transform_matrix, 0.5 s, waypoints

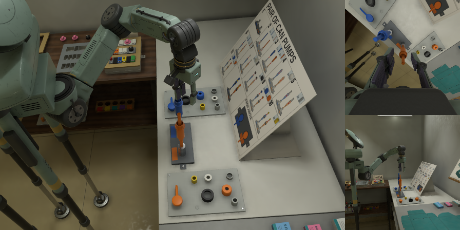R 645 -101 305, 0 0 -100, 59 -81 0, 42. Base. Camera 505 -793 1053, 8 64 -77, 98 -20 -7
matrix: 0.805 0.593 -0.002 0.645 0.593 -0.805 0.001 -0.101 -0.001 -0.002 -1.000 0.305; gripper: 0.042
base: 0.000 0.000 0.000

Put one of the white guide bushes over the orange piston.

matrix: 0.866 0.501 0.001 0.666 0.501 -0.866 0.000 -0.206 0.001 0.000 -1.000 0.261
